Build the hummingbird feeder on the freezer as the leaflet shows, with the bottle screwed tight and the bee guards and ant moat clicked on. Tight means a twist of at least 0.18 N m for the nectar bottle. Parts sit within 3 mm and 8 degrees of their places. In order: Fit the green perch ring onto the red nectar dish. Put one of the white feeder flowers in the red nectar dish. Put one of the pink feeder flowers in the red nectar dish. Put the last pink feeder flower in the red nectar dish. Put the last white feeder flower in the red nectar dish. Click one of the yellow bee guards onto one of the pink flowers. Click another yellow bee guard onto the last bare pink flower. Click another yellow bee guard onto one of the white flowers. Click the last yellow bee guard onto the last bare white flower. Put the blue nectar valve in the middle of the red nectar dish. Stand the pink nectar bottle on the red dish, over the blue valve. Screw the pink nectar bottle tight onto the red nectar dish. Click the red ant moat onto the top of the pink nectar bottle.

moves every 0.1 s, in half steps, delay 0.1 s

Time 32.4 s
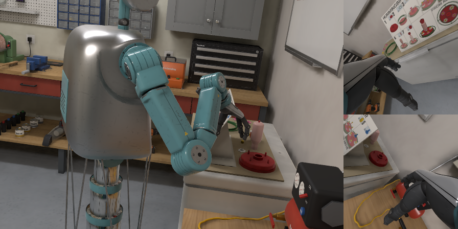C517 R564607550500600500593500537096t515488623i521606624m504606625e525604486 L479632702500600500407500463096t515512623i521394624m504394625e412611647

hold
Rm500498500
Ri498500500m500481499
Ri496500500m500456485
Ri495500500m501445462
Rm502460457
Ri498500500m502483470
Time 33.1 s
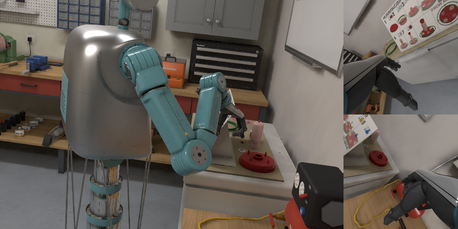C517 R564607550500600500593500537075t515488623i517605624m505552599e525604486 L479632702500600500407500463096t515512623i521394624m504394625e412611647

hold
Rm500499494
Ri500499500m500500495
R506500494500496500500t500506501i500494501
R517498483500492500500t500511501i500489501
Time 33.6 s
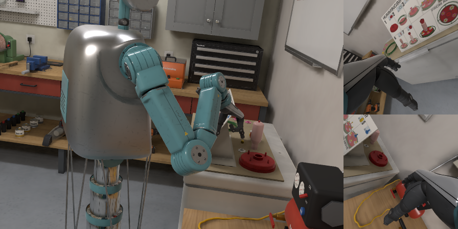C517 R564607550500600500593500537070t515488623i516604624m506543575e525604486 L479632702500600500407500463096t515512623i521394624m504394625e412611647

R532498469500484500500t500512501i500486498
R546498455500476500500t500511499i499486492
R556496444500470500500t500511493i500487485
R563494437500468500500t500513485i500493489
R565494436500466500500t500510484i500497492
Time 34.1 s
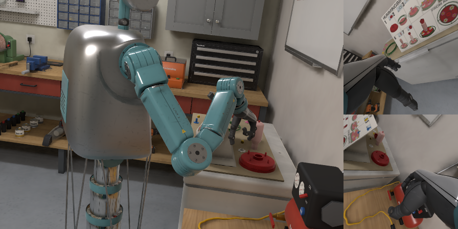C517 R575606539500600500583500555039t516508621i515581613m506543574e524599475 L479632702500600500407500463096t515512623i521394624m504394625e412611647

R567494437500466500500t500508495i500495497
R566494434500466500500t501513501i503485493m500500497
R566494434501466498500t500500498i500500499m500501500
R565496436501466498500i499505500m500500501e523474495
R565496436500466500500t500494496e531474507
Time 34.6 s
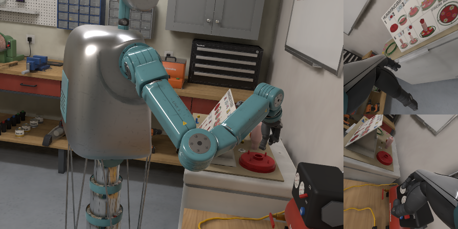C517 R593605521500600500562500578023t516520610i517573607m506544573e526589465 L479632702500600500407500463096t515512623i521394624m504394625e412611647

R565496436500466500500
R565494436498466499500i500501500
R565496438498468499500
R559496440498470499500
R549498452499474497500
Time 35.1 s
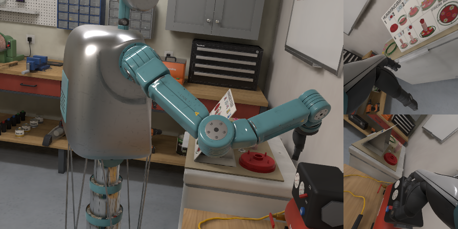C517 R610603505499600501535500594030t516516607i516578608m506544574e538579469 L479632702500600500407500463096t515512623i521394624m504394625e412611647

R535498466499482497500
R520500480498490499500
R508500490
hold
hold
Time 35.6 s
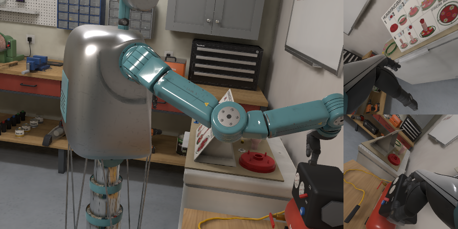C517 R617603498500600500524500597030t516516607i516578608m506544574e546571475 L479632702500600500407500463096t515512623i521394624m504394625e412611647

R500500500500500500500
B501501503
B505504512
B510509524
B515513536
B519517547
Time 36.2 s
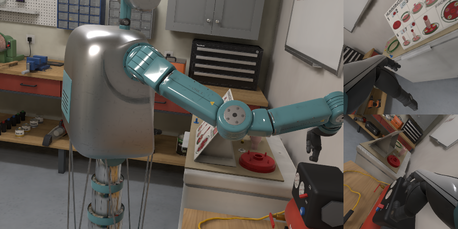C517 R621603510500600500519500598030t516516607i516578608m506544574e551571481 L473631707500600500409500459096t515512623i521394624m504394625e410611648

B522521556
B524524563
B526526569
B528527573
B529528575
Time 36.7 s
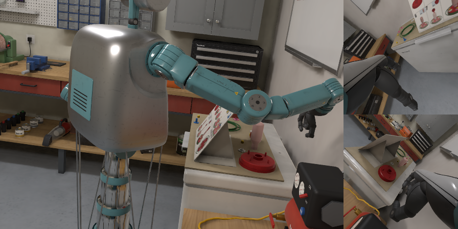C517 R636603568500600500495500600030t516516607i516578608m506544574e573571521 L445632725500600500421500438096t515512623i521394624m504394625e399611652

B528528574
B527527572
B526526568
B524523563
B521520555
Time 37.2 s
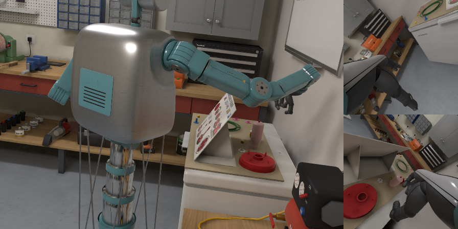C517 R635603639500600500467500595030t516516607i516578608m506544574e588571576 L408632736500600500442500419096t515512623i521394624m504394625e383611653

B518516545
B514513535
B509509524
B504504512
hold
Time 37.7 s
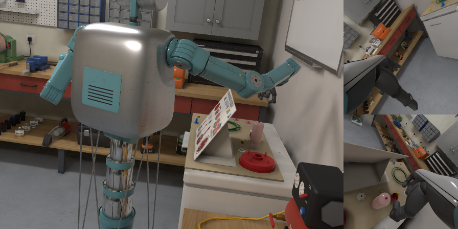C517 R626603674500600499454500589030t516516607i516578608m506544574e589571609 L388632738500600500454500411096t515512623i521394624m504394625e374611652

hold
hold
hold
hold
hold
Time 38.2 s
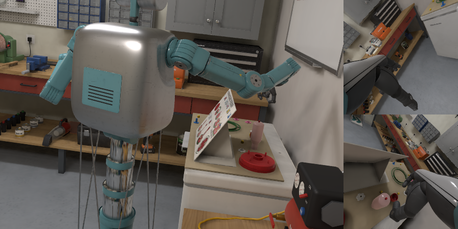C517 R627603673500600500454500589030t516516607i516578608m506544574e589571610 L388632738500600500454500411096t515512623i521394624m504394625e374611652

hold
E491501
E467505
E435509
E402514
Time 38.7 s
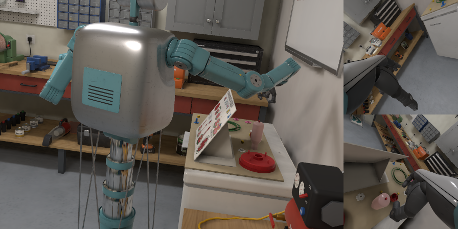C517 R627603673500600500454500589030t516516607i516578608m506544574e589571610 L388632738500600500454500411096t515512623i521394624m504394625e374611652

E378517
E367519
E370519
E388516
E418512
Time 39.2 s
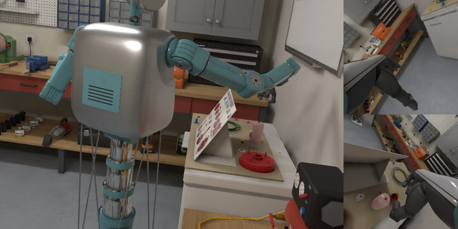C517 R627603673500600500454500589030t516516607i516578608m506544574e589571610 L388632738500600500454500411096t515512623i521394624m504394625e374611652

E453507
hold
hold
hold
hold
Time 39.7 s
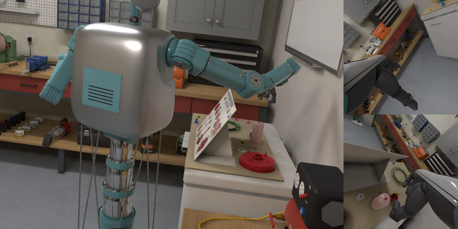C517 R627603673500600500454500589030t516516607i516578608m506544574e589571610 L388632738500600500454500411096t515512623i521394624m504394625e374611652

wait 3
Re507488489
Re512478479
Re512474477
Re510474479
Re510472483
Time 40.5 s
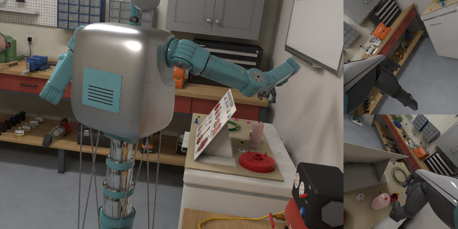C517 R627603673500600500454500589030t516516607i516578608m506544574e590567607 L388632737500600500454500411096t515512623i521394624m504394625e374611652

Re509472485
Re507472485
Re507474489
Re505474490
Re505474492
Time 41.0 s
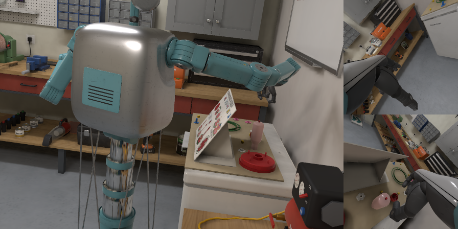C517 R627603673500600500454500589030t516516607i516578608m506544574e593560603 L388632738500600500454500411096t515512623i521394624m504394625e374611652

Re505474494
Re504476496
Re504476498
Re504476500
Re502476498
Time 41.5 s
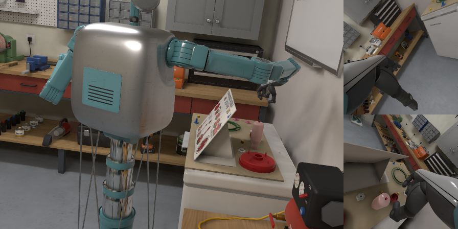C517 R627603673500600500454500589030t516516607i516578608m506544574e594553601 L388632738500600500454500411096t515512623i521394624m504394625e374611652

hold
hold
hold
R488514495
R477528488502500496500
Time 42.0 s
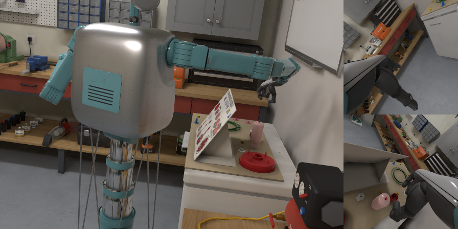C517 R627603673500600500454500589030t516516607i516578608m506544574e594550601 L388632738500600500454500411096t515512623i521394624m504394625e374611652

R464546481505500490500
R452562473507500485500
R444576471510500481500
R443584471512500481500
R450590475507500489500
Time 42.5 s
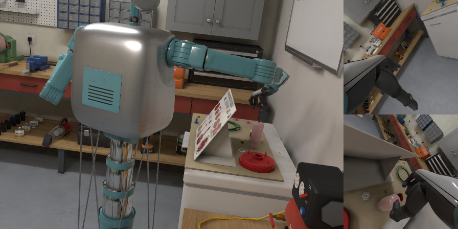C517 R617616668511599505455501589030t516516607i516578608m506544574e593552585 L388632738500600500454500411096t515512623i521394624m504394625e374611652

R463596483502500498500
R479602492497500510500e501528528
R488604497492502517500
R496596500490502519500
R498590498490500517500
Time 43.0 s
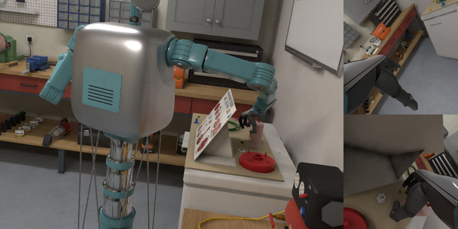C517 R608643664509599505455500590030t516516607i516578608m506544574e592559586 L388632738500600500454500411096t515512623i521394624m504394625e374611652

R500570498495500512500
R500548500497502506500
R500524500
hold
hold
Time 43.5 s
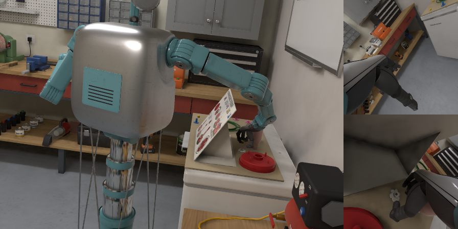C517 R608659664500600500456500590030t516516607i516578608m506544574e590570595 L388632738500600500454500411096t515512623i521394624m504394625e374611652

hold
R500500500
R500504502500498500500
R499508506
R499510508
R499510506
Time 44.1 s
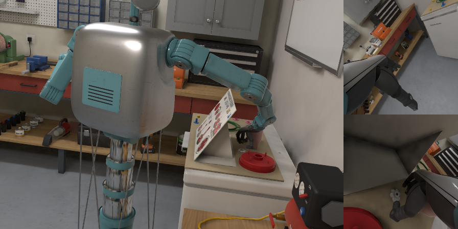C517 R607660664500600500455500590030t516516607i516578608m506544574e590570596 L388632738500600500454500411096t515512623i521394624m504394625e374611652

R499510506500498500500
R499510506
R499510506
R500510504
R500512502
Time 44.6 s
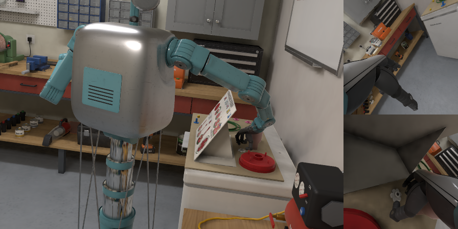C517 R607663666500600500455500589030t516516607i516578608m506544574e589573599 L388632738500600500454500411096t515512623i521394624m504394625e374611652

R500512500
R500512500
R500512500
R500512502
R500510502
